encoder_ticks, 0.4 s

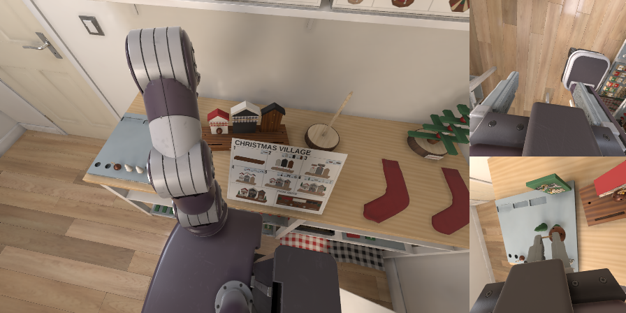R joints 71 3 33 101 44 24 -19, 261 -576 293, 40 -30 -87, -92 -7 -40, 17. L joints 48 18 24 105 0 33 -48, 300 454 208, 0 0 -100, 0 -100 0, 94. Torso joints 752. Base. Head -80 59. Camera -47 -67 833, 9 -51 -86, -98 -17 0
2854,2084,2421,3200,2548,2317,1833,17,2593,2257,2317,3245,2048,2422,1503,94,752,0,0,2048,1138,2719

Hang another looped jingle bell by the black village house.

3053,2083,2550,3116,2684,2396,1517,15,2593,2257,2318,3245,2048,2421,1504,94,752,0,0,2048,1138,2719
